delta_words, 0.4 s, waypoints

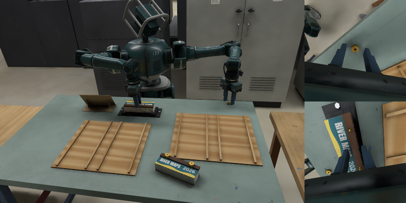R -119 628 1046, 8 100 -2, -20 0 -98, 30. L 369 673 1095, -1 100 -1, 47 0 -88, 42. Base. Camera 696, -4 51 86, 100 7 0

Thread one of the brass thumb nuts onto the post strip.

R left 9 up 33 away 4 L down 10 tipaway 0 close 33
